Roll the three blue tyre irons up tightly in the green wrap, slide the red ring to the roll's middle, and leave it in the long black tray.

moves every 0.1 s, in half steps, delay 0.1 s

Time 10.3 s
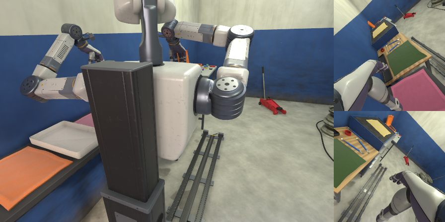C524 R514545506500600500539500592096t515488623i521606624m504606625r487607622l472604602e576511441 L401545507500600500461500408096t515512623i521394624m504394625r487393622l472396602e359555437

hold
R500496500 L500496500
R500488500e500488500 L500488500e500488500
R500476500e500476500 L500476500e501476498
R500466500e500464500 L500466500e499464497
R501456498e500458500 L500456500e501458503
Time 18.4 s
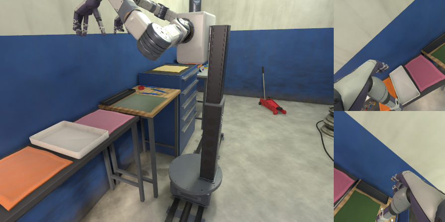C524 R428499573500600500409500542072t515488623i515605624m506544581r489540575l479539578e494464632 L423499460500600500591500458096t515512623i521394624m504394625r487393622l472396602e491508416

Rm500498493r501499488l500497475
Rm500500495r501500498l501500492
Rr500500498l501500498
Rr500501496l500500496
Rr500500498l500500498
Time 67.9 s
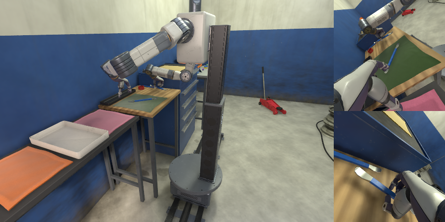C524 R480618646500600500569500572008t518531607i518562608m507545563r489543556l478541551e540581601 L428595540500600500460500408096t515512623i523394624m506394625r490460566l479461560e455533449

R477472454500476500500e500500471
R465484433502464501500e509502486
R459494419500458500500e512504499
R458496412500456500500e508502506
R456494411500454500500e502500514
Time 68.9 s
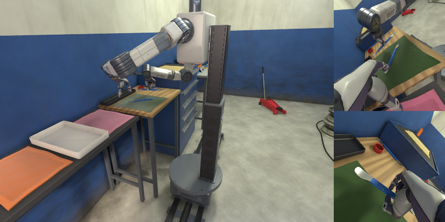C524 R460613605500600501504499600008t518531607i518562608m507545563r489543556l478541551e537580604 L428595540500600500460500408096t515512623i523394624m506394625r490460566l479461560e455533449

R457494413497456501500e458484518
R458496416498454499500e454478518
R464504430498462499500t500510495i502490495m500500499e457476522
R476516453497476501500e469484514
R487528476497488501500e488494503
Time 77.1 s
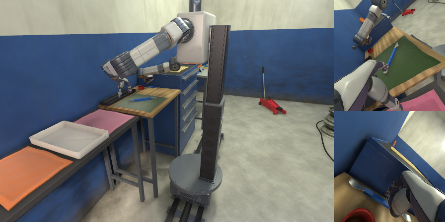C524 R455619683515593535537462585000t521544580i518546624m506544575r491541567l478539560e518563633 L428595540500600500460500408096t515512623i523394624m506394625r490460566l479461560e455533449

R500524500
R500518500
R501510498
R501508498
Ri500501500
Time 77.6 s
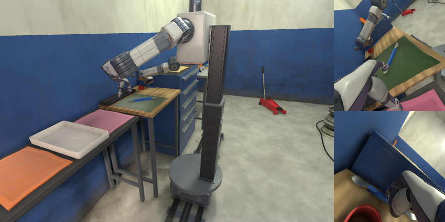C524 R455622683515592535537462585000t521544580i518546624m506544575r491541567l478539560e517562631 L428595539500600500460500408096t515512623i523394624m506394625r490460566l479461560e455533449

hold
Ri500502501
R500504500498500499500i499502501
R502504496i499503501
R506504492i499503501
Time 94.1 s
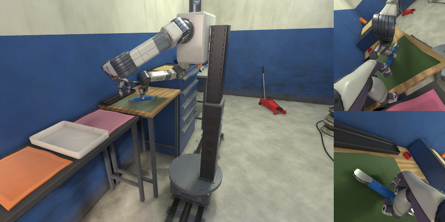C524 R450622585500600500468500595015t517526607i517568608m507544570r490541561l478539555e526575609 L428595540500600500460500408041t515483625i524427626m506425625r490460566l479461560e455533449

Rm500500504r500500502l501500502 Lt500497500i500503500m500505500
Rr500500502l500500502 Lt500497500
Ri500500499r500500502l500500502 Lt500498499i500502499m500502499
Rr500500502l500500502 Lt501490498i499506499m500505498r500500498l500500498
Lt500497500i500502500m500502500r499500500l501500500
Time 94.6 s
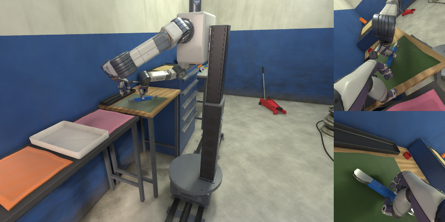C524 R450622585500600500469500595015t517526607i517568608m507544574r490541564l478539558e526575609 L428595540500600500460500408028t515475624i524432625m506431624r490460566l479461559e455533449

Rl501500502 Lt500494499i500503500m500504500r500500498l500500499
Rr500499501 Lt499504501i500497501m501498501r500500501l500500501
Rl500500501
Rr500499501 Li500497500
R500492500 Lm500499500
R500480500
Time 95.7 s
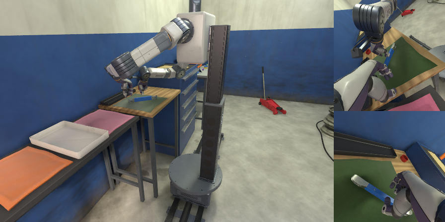C524 R450611586500600500465500594015t517526607i517568607m507544574r490540566l478539560e524573614 L437599538500600500460500409030t515476624i524431625m507431625r490460566l478461560e458533445

R494478559500444500500 L567526494
R494492568500432500500 L567528494500502500500
R494496574500428500500e547466621 L570526491
R496496575500428500500e548456620 L570526491
R496496575500428500500e550448610 L569526490500502500500
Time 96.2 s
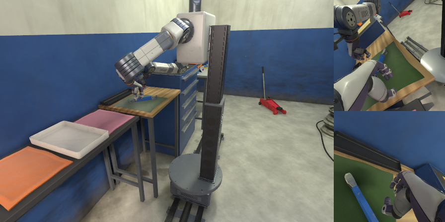C524 R449607602501600501422500563015t517526607i517568607m507544574r490540566l478539560e534566642 L455605536499600500459500409030t515476624i524431625m507431625r490460566l478461560e463534440

R494496574497428501500e550442601 L568526492
R493496576497426501500e544434594 L568526492
R494496574498428499500e537430581 L552520493
R494496574498428499500e526424572 L527510495
R494496574497428501500
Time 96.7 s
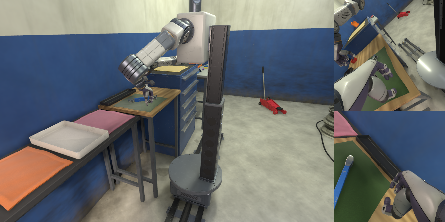C524 R448605621501600501400501502015t517526607i517568607m507544574r490540566l478539560e543549665 L471611534499600500458500409030t515476624i524431625m507431625r490460566l478461560e467535438

R494496574497432501500
R492496569497436501500
R493496567497438501500
R494496565499438502500 L500500500
R494496568500436500500
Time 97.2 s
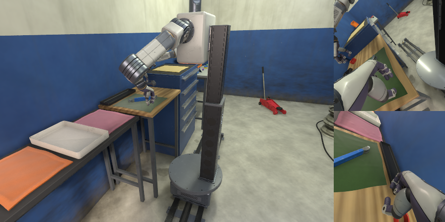C524 R446604639501600500416501446015t517526607i517568607m507544574r490540566l478539560e542537672 L471612534499600500458500409030t515476624i524431625m507431625r490460566l478461560e467535438

R493496567500434500500
R495496544497454501500
R497498516499478502500
hold
hold
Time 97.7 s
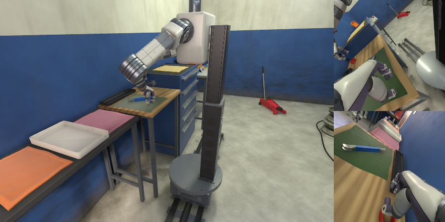C524 R445604650500600500443499418015t517526607i517568607m507544574r490540566l478539560e535537670 L471612534500600500458500409030t515476624i524431625m507431625r490460566l478461560e467535438

L496524498
L493548497
L493550497
L497540496
L499532497
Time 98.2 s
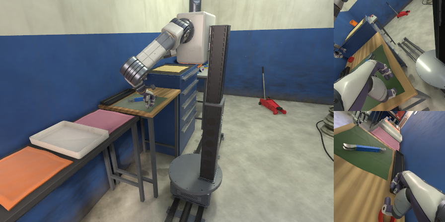C524 R445604650500600500443500418015t517526607i517568607m507544574r490540566l478539560e535537670 L470621534500600500458500409030t515476624i524431625m507431625r490460566l478461560e468539440

L500526500
L500514500
hold
Lt501499500
Li500499501
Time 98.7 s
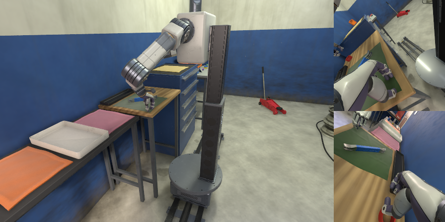C524 R445604650500600500443500418015t517526607i517568607m507544574r490540566l478539560e535537670 L470623534499600500458500409030t515477624i524431625m507431625r490460566l478461560e468540440

Lt501494500i500503501m500504500
L500508500t500495500
L502510501t500495500i500505500m500505500
L500510500t500495500i500506500m500504500
L500510500i500506500m500504500
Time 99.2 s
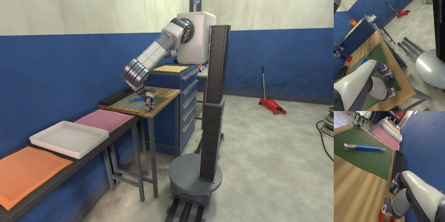C524 R445604650500600500443500418015t517526607i517568607m507544574r490540566l478539560e535537670 L470623535500600501458500409022t515472624i524435626m507436625r490460566l478461560e468541441

L500510500t500495500i500506500m500505500
L502510501t500495500i500506500m500505500
Lt500494500i500506500m500505500
L502510501500502500500t500494499i500506499m500505500
L504510502t500493499i500507499m500505500
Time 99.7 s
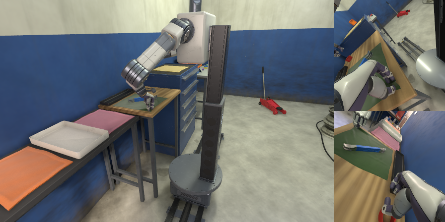C524 R445604650500600500443500418015t517526607i517568607m507544574r490540566l478539560e535537670 L470623535499600500458500409008t515467625i524445626m507444625r490460566l478461560e468541441

L503510504t500493499i500506499m500505500
L503508504i500505500m500505500
R499500502 L503508504t501495500i500504499m500505500
Lt501499500i500504499m500506500
Lt502485496i498506498m499506497r500500499l501500499
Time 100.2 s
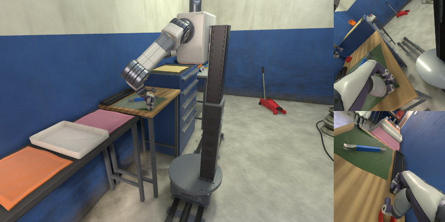C524 R445604650500600500443500418015t517526607i517568607m507544574r490540566l478539560e535537670 L471623536499600500457500409000t514465625i524451625m507450626r490460566l478461560e468542442

L501510498t503472489i496511495m498511493r500500497l501500497
L501508498t505463483i494515493m498515490
L500500500500498500500t505464483i494515493r500500497l501500497
L497488501r500500497l501500497
L496468505501496498500m499515491
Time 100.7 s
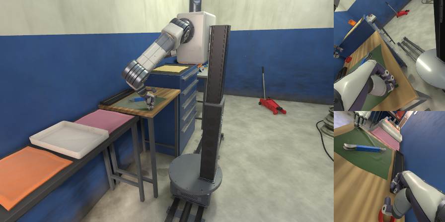C524 R445604651500600500443500418015t517526607i517568607m507544574r490540566l478539560e535537670 L471622536499600500458499409000t514461625i524453625m505451625r490460562l479461556e468542441

L493450510501494498500r500500497l500500498
L492442516500494500500l500500498
L490442522500494500500r500499497l500500498
L486446529500496500500l500499498
L485452533500496500500
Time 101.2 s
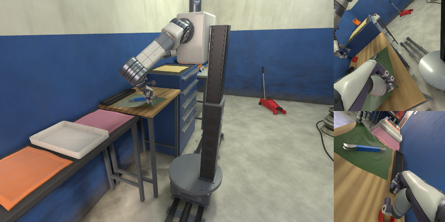C524 R445604651500600500443500418015t517526607i517568607m507544574r490540566l478539560e535537670 L469610540499600500462500407000t514461625i524453625m506451625r490460558l479461553e465538441

L488464530500496500500r499499499
L492478523500496500500l500499499
L496488514r500499499
Lr500499499l500499499
Lr500499499
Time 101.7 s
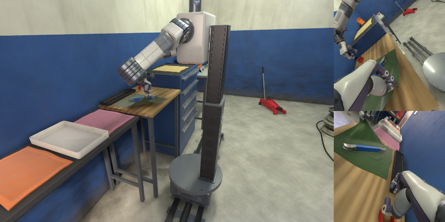C524 R445604651500600500443500418015t517526607i517568607m507544574r490540566l478539560e535537670 L466603546499600500465500406000t514461625i524453625m506451625r490458556l478458551e463539444

Lr500498499
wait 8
L494492513500498500500
L488486530e482506525
L480480552500496500500
L473480567500494500500
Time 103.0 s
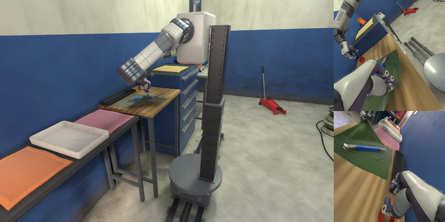C524 R445604650500600500443500418015t517526607i517568607m507544574r490540566l478539560e535537670 L464601550499600500466500406000t513461625i524453625m506451625r490457556l478458551e460541449

L470482579500492500500
L469486580500492500500
L468490582500492500500
L468492582500492500500t506466483
L467496584500492500500
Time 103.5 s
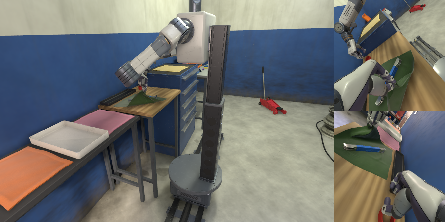C524 R445604651500600500443500418015t517526607i517568607m507544574r490540566l478539560e535537670 L456597570500600500472500404000t513461625i524453625m506451625r490457556l478458551e453548469

L468498582500492500500
L468500582502492501500
L468502582501492503500
L469506580501492503500
L469510580502492501500
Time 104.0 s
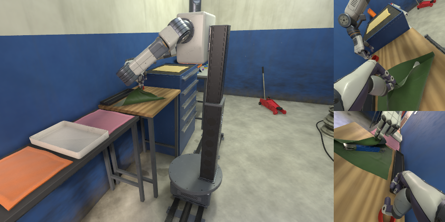C524 R445604651500600500443500418015t517526607i517568607m507544574r490540566l478539560e535537670 L448597592500600500479500402000t513461625i524453625m506451625r490457556l478458551e449551490

L469516580502492501500
L470524579500492500500
L472540569499492502500
L476556555501492503500
L481570535501492503500
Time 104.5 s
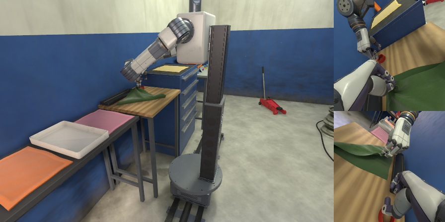C524 R445604651500600500443500418015t517526607i517568607m507544574r490540566l478539560e535537670 L440604611500600499486499401000t513461625i524453625m506451625r490457556l478458551e452552510

L487576518502494501500
L493566506502494501500
L498548499
L499524497
hold
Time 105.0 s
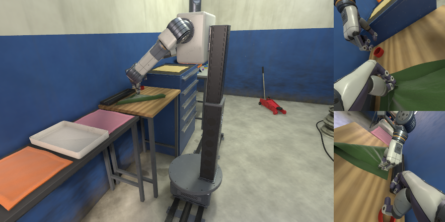C524 R445604651500600500443500418015t517526607i517568607m507544574r490540566l478539560e535537670 L438620615500600500491500400000t513461625i524453625m506451625r490457556l478458551e456556515

hold
hold
hold
hold
hold
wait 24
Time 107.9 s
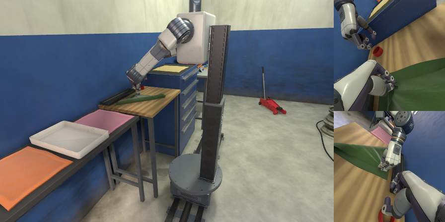C524 R445604651500600500443500418015t517526607i517568607m507544574r490540566l478539560e535537670 L438620615499600500491500400000t513461624i524453625m506451625r490457556l478458551e456556514

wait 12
Ri500500501
Rt500498503i500504506m499500504
Rt500488513i500515515m499502521
Rt500474517i502528516m498522542
Rt499468512i503528509m500555544
Rt500476503i505520501m501553527
Rt498488499i505509499m502535508
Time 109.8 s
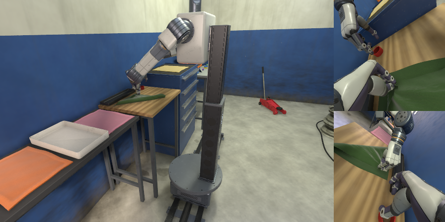C524 R445604651500600500443500418088t517493624i520602625m505590625r490540566l478539560e535537670 L438620615499600500491500400000t513461624i524453625m506451625r490457556l478458551e456556514

Rt498495499m501517500
Ri502501500
hold
hold
hold
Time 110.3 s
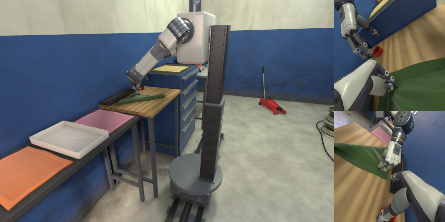C524 R445604651500600500443500418096t515488623i524606624m506606625r490540566l478539560e535537670 L438620615499600500491500400000t513461624i524453625m506451625r490457556l478458551e456556514

Rt500508501i500496501m500495500 Lt506467484
Rt500516501i500489501m500488500 Lt504478490i497505497m499506495r500501502l500501501
Rt500515501i500487501m500488500 Lt502506499i501485502m500484500r500501503l501502505
Rt500512500i500489500m500488500 Lt501528501i500469502m500470501r500502508
Rt500512500i500490500m500488500 Lt501534501i501468501m500473501r500502505l501501507
Rt500514500i500490500m500488500 Lt500525500i499482499m500480500r500501503
